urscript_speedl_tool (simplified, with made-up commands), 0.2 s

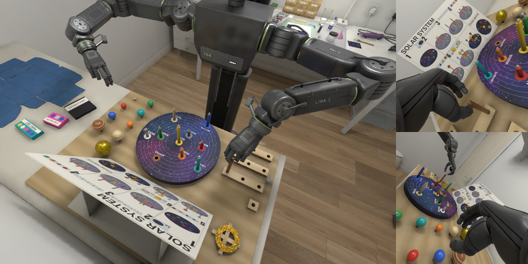R -322 476 602, 19 95 -26, 56 -33 -76, 30, tips 13 18 104, 20 60 105, 5 61 105, -8 34 55, -18 33 50. L 145 508 310, -2 100 -1, 78 2 63, 23, tips 13 -22 104, 20 -57 106, 5 -57 105, -8 -33 56, -18 -33 50. Base. Camera 1488, 5 79 61, 100 -6 0

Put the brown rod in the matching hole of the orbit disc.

right: speedl(in_tool([0.000, 0.000, 0.000, 0.00, 0.00, 0.00]), a=5)
right: rq_move(159)
right: set_thumb([0.000, 0.000, 0.000])
right: set_index([0.000, 0.000, 0.000])
right: set_middle([0.000, 0.000, 0.000])
right: set_ring([0.000, 0.000, 0.000])
right: set_little([0.000, 0.000, 0.000])
left: speedl(in_tool([-0.001, 0.001, 0.047, 0.00, 0.00, 0.00]), a=5)
left: rq_move(182)
left: set_thumb([0.000, 0.000, 0.000])
left: set_index([0.000, 0.000, 0.000])
left: set_middle([0.000, 0.000, 0.000])
left: set_ring([0.000, 0.000, 0.000])
left: set_little([0.000, 0.000, 0.000])
set_base([0.000, 0.000, 0.00])
